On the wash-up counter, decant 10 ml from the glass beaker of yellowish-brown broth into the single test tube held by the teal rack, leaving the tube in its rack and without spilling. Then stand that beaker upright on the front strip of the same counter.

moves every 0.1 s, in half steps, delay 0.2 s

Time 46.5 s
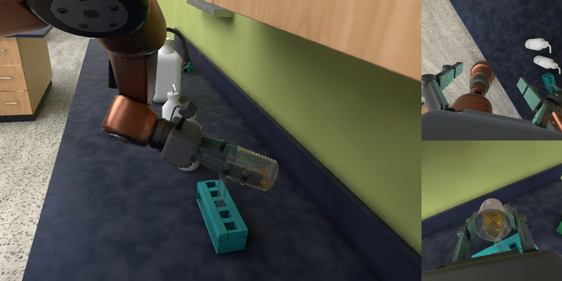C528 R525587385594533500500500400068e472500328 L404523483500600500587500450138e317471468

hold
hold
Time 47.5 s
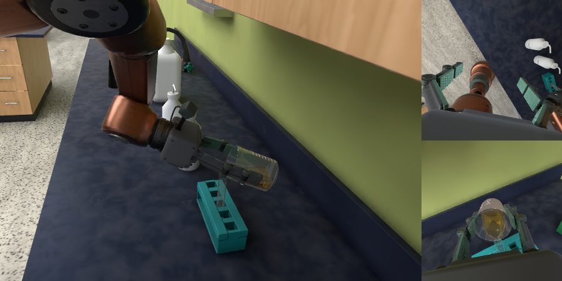C528 R525587385594533500500500400068e472500328 L404523483500600500587500450138e317471468

hold
hold
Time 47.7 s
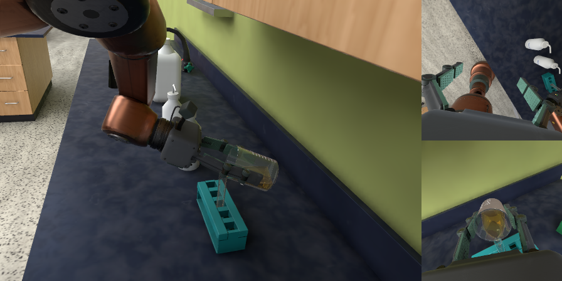C528 R525587385594533500500500400068e472500328 L404523483500600500587500450138e317471468

hold
hold
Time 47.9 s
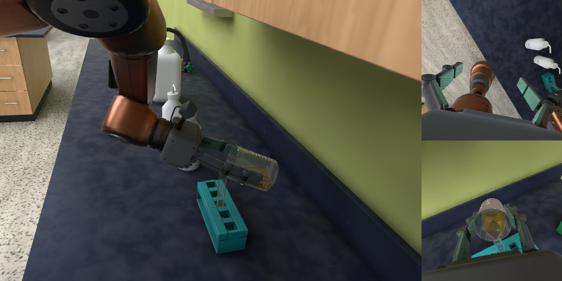C528 R525587385594533500500500400068e472500328 L404523483500600500587500450138e317471468

hold
hold
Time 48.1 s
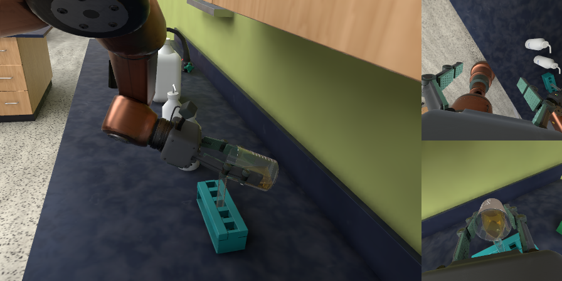C528 R525587385594533500500500400068e472500328 L404523483500600500587500450138e317471468

hold
hold
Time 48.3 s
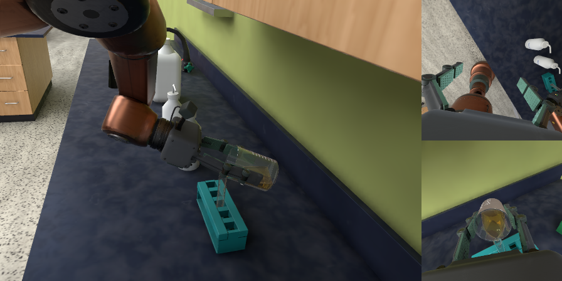C528 R525587385594533500500500400068e472500328 L404523483500600500587500450138e317471468

hold
hold
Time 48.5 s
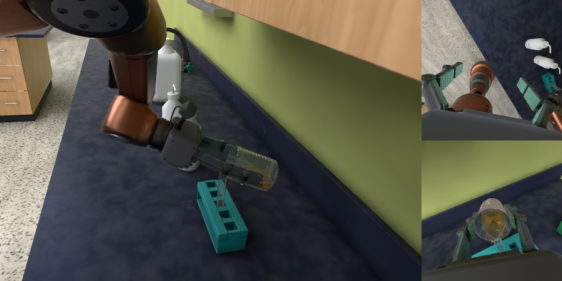C528 R525587385594533500500500400068e472500328 L404523483500600500587500450138e317471468

hold
hold
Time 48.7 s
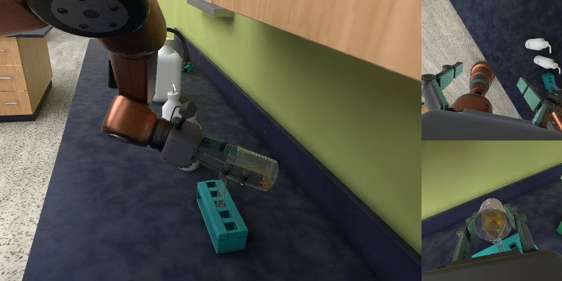C528 R525587385594533500500500400068e472500328 L404523483500600500587500450138e317471468

hold
hold
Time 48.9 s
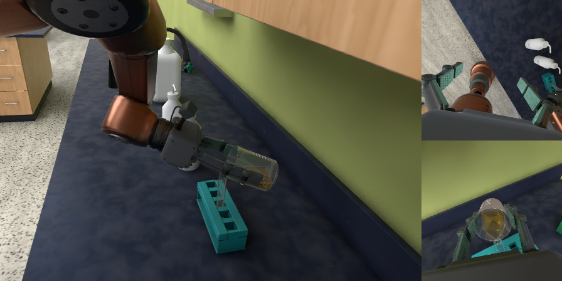C528 R525587385594533500500500400068e472500328 L404523483500600500587500450138e317471468

hold
hold
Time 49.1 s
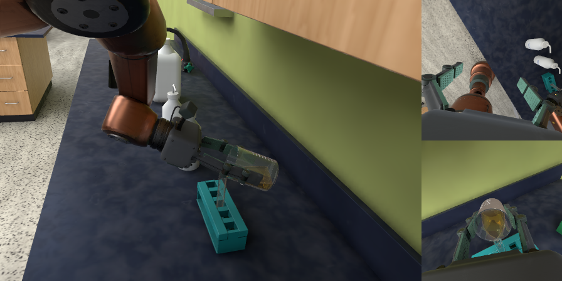C528 R525587385594533500500500400068e472500328 L404523483500600500587500450138e317471468

hold
hold
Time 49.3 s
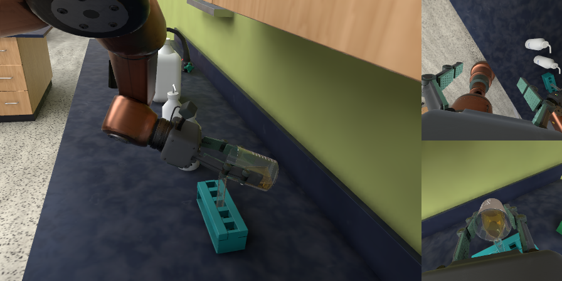C528 R525587385594533500500500400068e472500328 L404523483500600500587500450138e317471468

hold
hold
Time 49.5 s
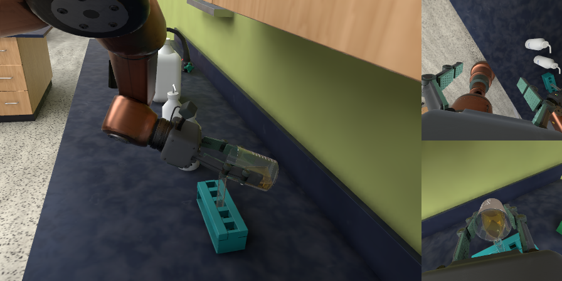C528 R525587385594533500500500400068e472500328 L404523483500600500587500450138e317471468

hold
hold
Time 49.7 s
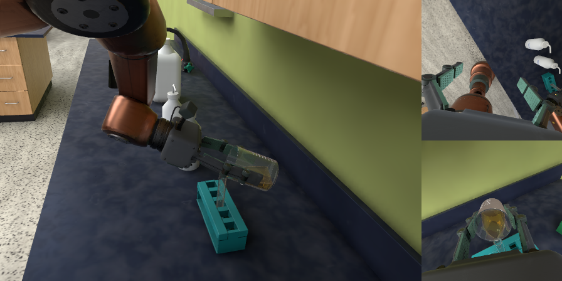C528 R525587385594533500500500400068e472500328 L404523483500600500587500450138e317471468

hold
hold
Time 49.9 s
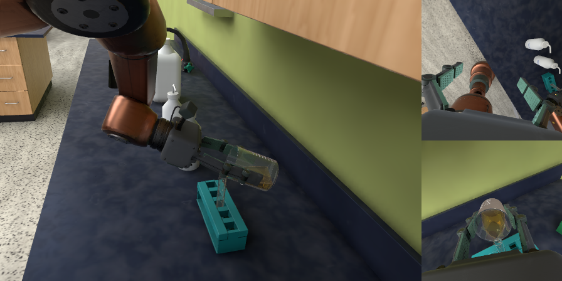C528 R525587385594533500500500400068e472500328 L404523483500600500587500450138e317471468

hold
hold
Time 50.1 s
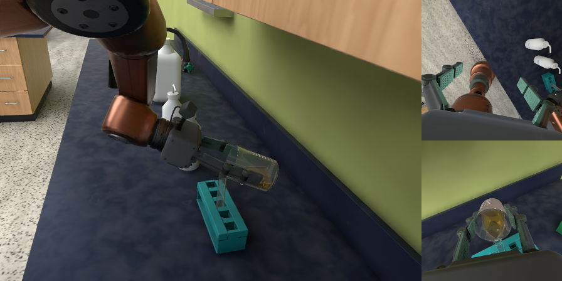C528 R525587385594533500500500400068e472500328 L404523483500600500587500450138e317471468

hold
hold
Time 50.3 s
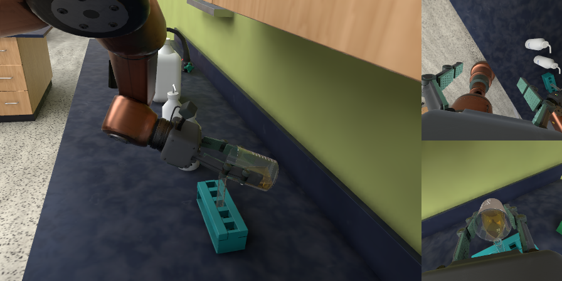C528 R525587385594533500500500400068e472500328 L404523483500600500587500450138e317471468

hold
hold
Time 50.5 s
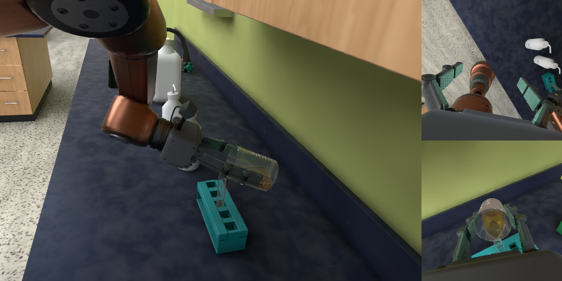C528 R525587385594533500500500400068e472500328 L404523483500600500587500450138e317471468

hold
hold
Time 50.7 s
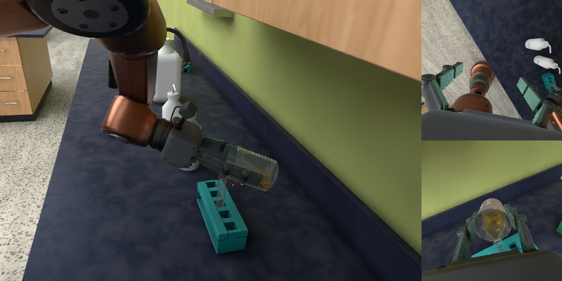C528 R525587385594533500500500400068e472500328 L404523483500600500587500450138e317471468

hold
hold
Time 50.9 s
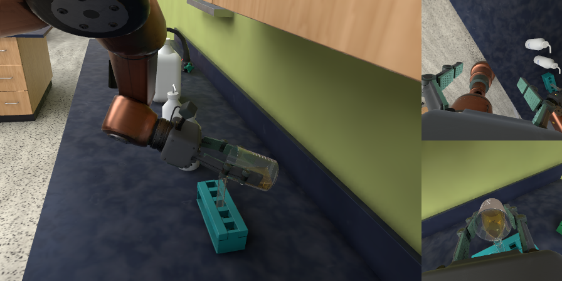C528 R525587385594533500500500400068e472500328 L404523483500600500587500450138e317471468

hold
hold
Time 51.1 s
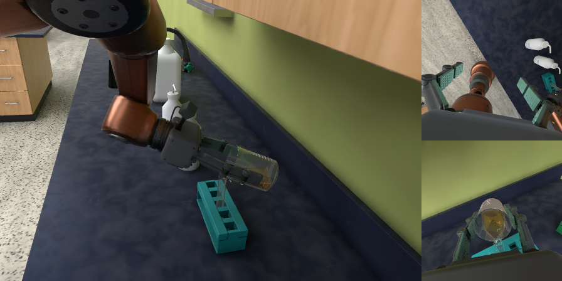C528 R525587385594533500500500400068e472500328 L404523483500600500587500450138e317471468

hold
hold
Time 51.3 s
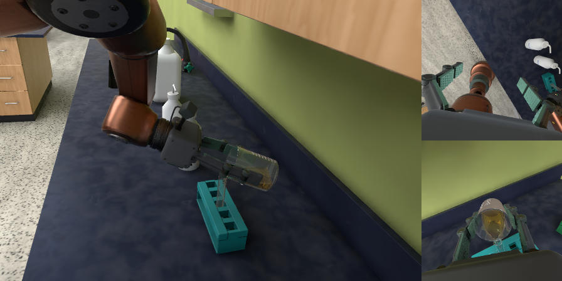C528 R525587385594533500500500400068e472500328 L404523483500600500587500450138e317471468

hold
hold
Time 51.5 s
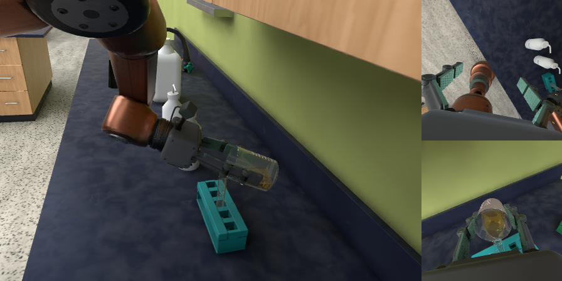C528 R525587385594533500500500400068e472500328 L404523483500600500587500450138e317471468

hold
hold
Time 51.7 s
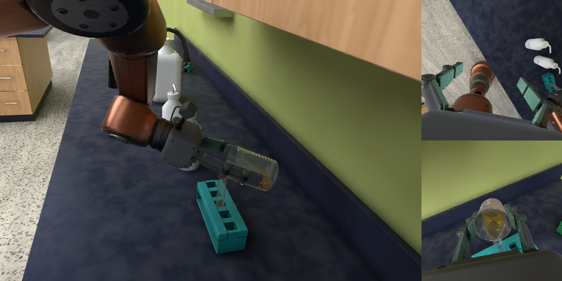C528 R525587385594533500500500400068e472500328 L404523483500600500587500450138e317471468

hold
hold
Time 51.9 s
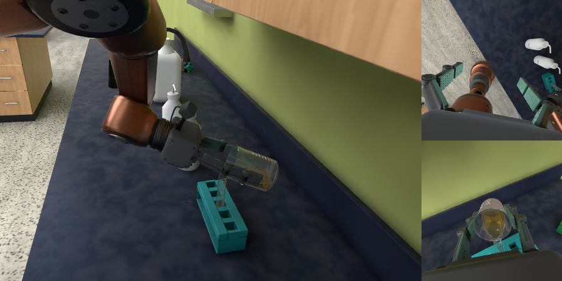C528 R525587385594533500500500400068e472500328 L404523483500600500587500450138e317471468

hold
hold
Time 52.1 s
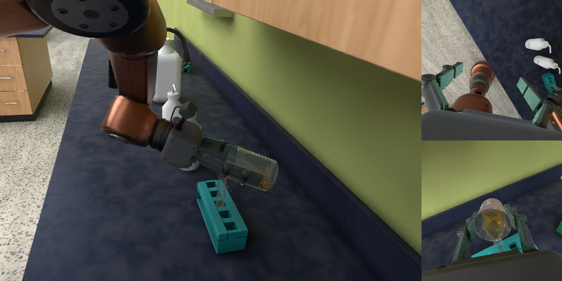C528 R525587385594533500500500400068e472500328 L404523483500600500587500450138e317471468

hold
hold
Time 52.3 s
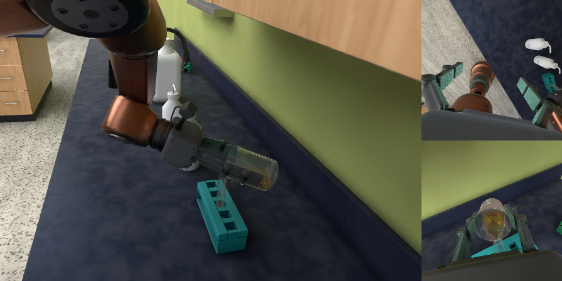C528 R525587385594533500500500400068e472500328 L404523483500600500587500450138e317471468

hold
hold
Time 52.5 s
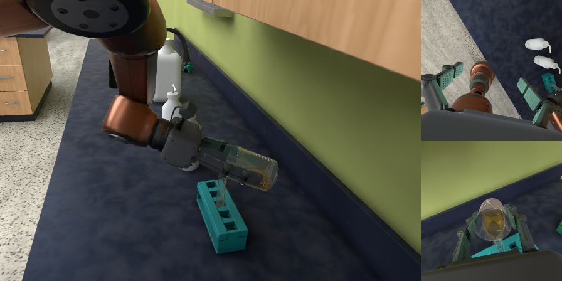C528 R525587385594533500500500400068e472500328 L404523483500600500587500450138e317471468

hold
hold
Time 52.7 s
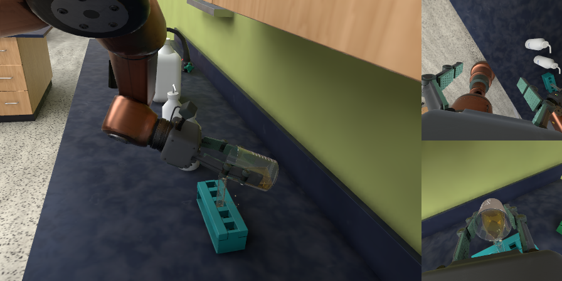C528 R525587385594533500500500400068e472500328 L404523483500600500587500450138e317471468

hold
hold
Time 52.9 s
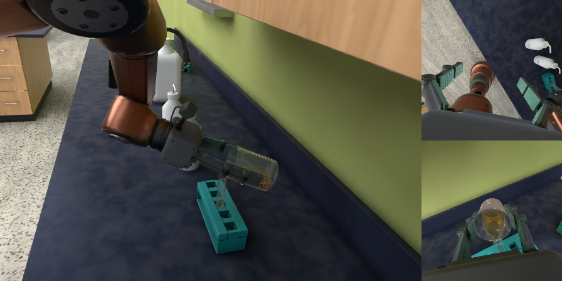C528 R525587385594533500500500400068e472500328 L404523483500600500587500450138e317471468

R499498498501500496500
hold
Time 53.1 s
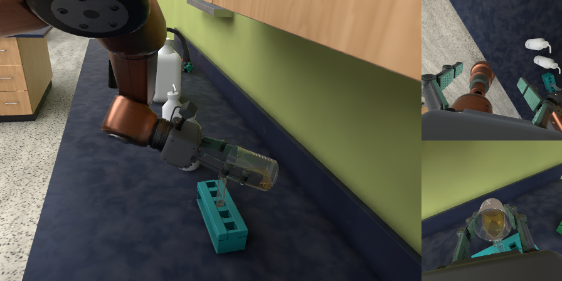C528 R525587385594533500500500400068e472500328 L404523483500600500587500450138e317471468

hold
R500500500
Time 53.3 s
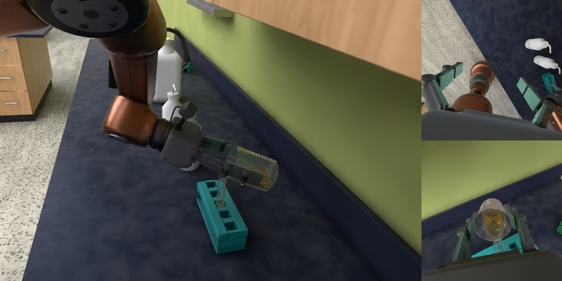C528 R525587385595532500500500400068e472500328 L404523483500600500587500450138e317471468

hold
hold
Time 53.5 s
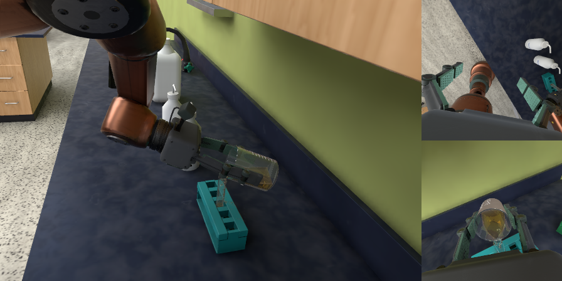C528 R525587385595532500500500400068e472500328 L404523483500600500587500450138e317471468

hold
hold
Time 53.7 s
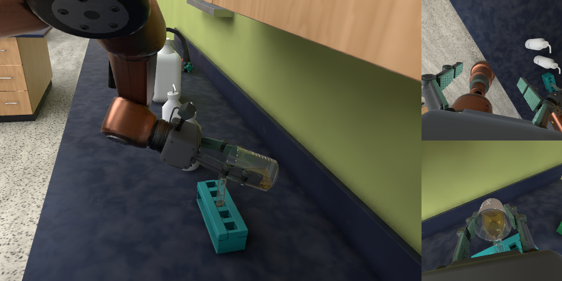C528 R525587385595532500500500400068e472500328 L404523483500600500587500450138e317471468

hold
hold
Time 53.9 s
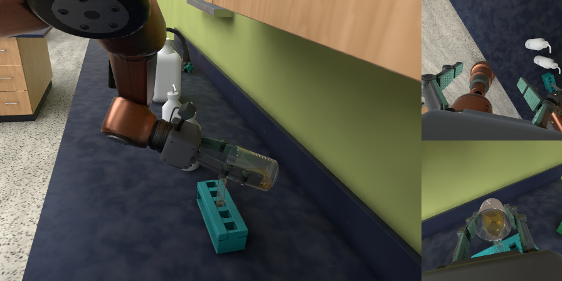C528 R525587385595532500500500400068e472500328 L404523483500600500587500450138e317471468

hold
R500500500500500500500
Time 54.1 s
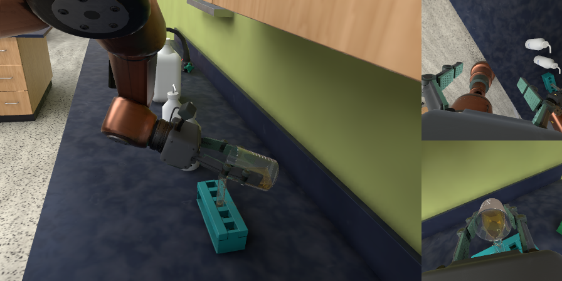C528 R525587385595532500500500400068e472500328 L404523483500600500587500450138e317471468

R500500500499500504500
R502500501500500508500
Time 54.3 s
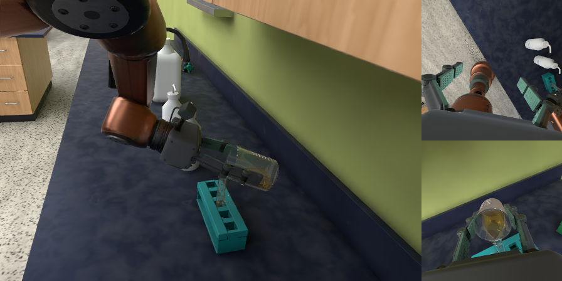C528 R525587385595532500500500400068e472500328 L404523483500600500587500450138e317471468

R502500501499500510500
R502500501501500511500
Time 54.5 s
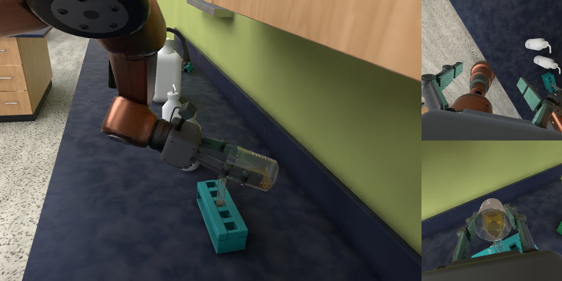C528 R525587385594533500500500400068e471500327 L404523483500600500587500450138e317471468

hold
R500498500501500504500
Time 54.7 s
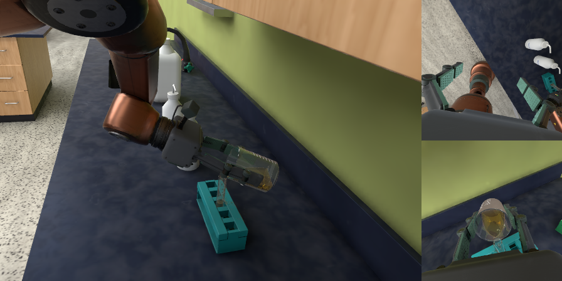C528 R526588385593537500500500400068e471499325 L404523483500600500587500450138e317471468

hold
hold
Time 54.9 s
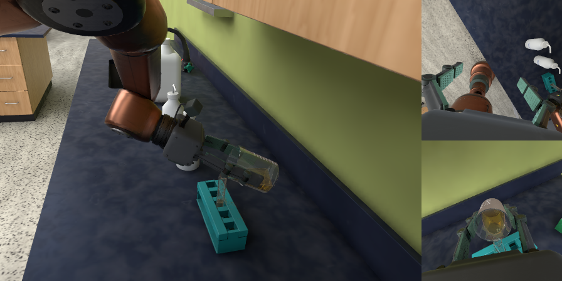C528 R526588385592539500500500400068e471499324 L404523482500600500587500450138e317471468

hold
hold
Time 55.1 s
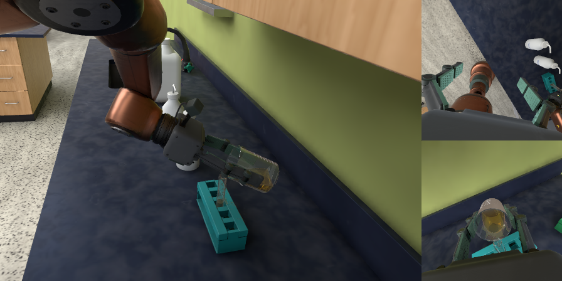C528 R526588385592540500500500400068e471499324 L404523483500600500587500450138e317471468

hold
hold
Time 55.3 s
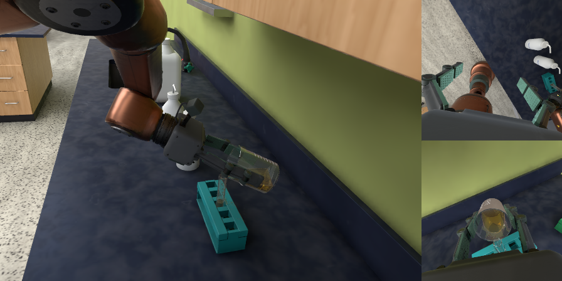C528 R526588385592540500500500400068e471499324 L404523483500600500587500450138e317471468

hold
hold
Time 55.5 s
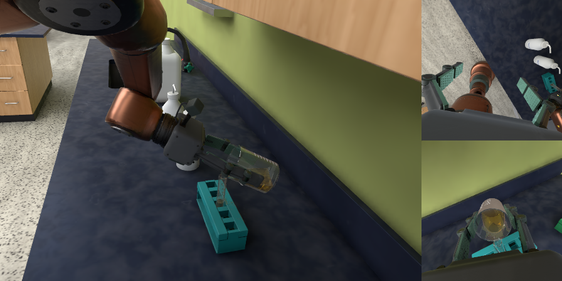C528 R526588385592540500500500400068e471499324 L404523483500600500587500450138e317471468

hold
hold
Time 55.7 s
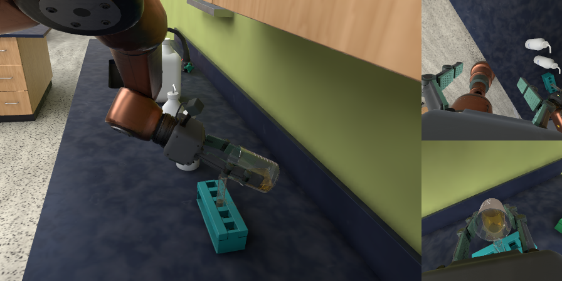C528 R526588385592539500500500400068e471499324 L404523483500600500587500450138e317471468

hold
R496494499499500502500
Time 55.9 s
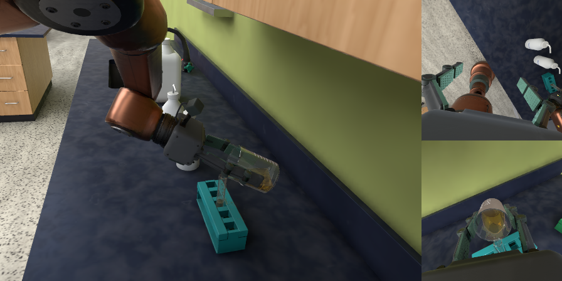C528 R526588385592539500500500400068e471499324 L404523483500600500587500450138e317471468

R494490500499500504500
R492482500500500508500
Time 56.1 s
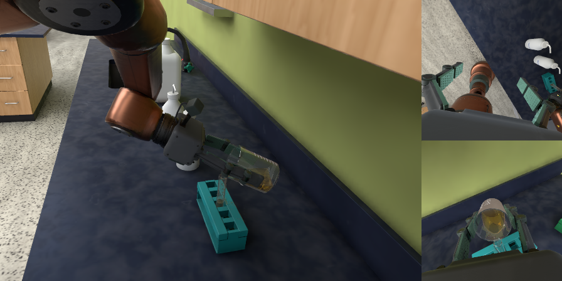C528 R526588385592540500500500400068e471499324 L404523483500600500587500450138e317471468

R488474499501500511500
R484466499502500515500
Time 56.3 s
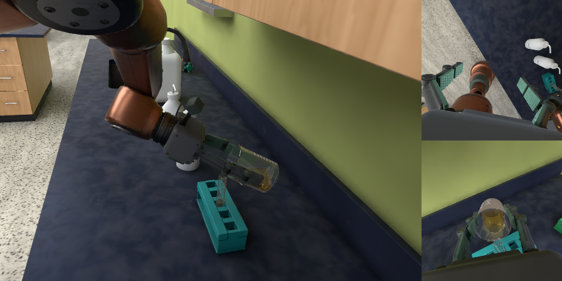C528 R525587385591541500500500400068e470498322 L404523483500600500587500450138e317471468

R479462500501500519500
R475462499500500521500
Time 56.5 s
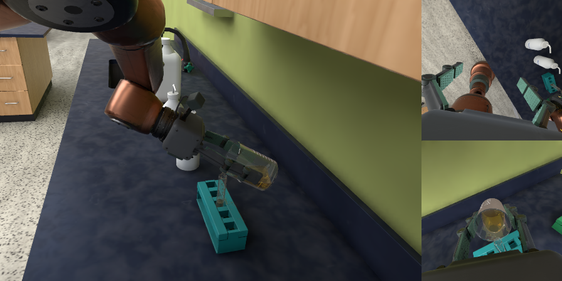C528 R524585385590545500500500400068e469497318 L404523483500600500587500450138e317471468

R468462497499500518500
R451468496499500516500
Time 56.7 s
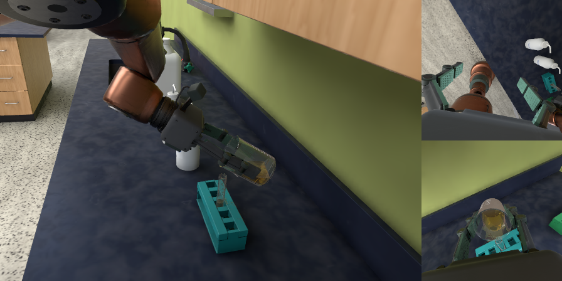C528 R523581385586550500500500400068e467496313 L404523482500600500587500450138e317471468

R433472493501500513500
R417480491501500513500
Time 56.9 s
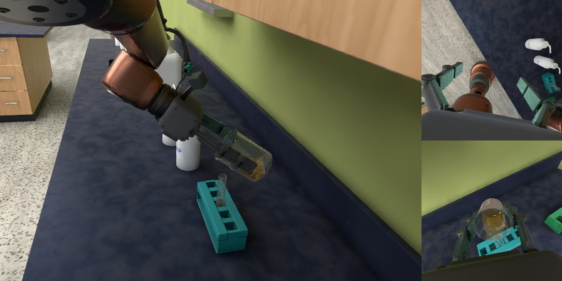C528 R520578385583555500500500400068e466496309 L404523483500600500587500450138e317471468

R407488490499502512500
R407498490500502515500
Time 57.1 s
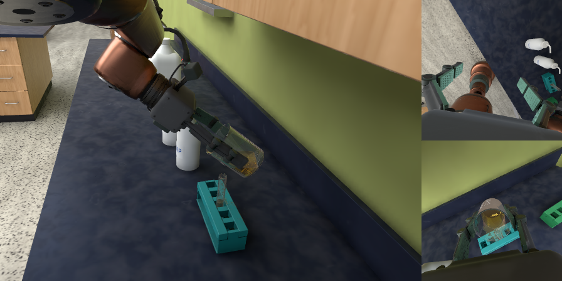C528 R513576384581559501500500400068e464496306 L404523483500600500587500450138e317471468

R411510491499502518500
R417524491499500527500
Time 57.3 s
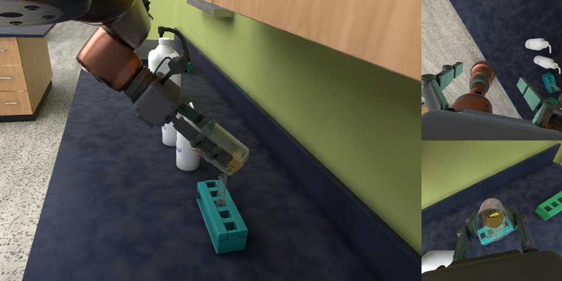C528 R505575383578562500500500400068e464496305 L404523482500600500587500450138e317471468

R424536491499500533500
R428544490500500537500
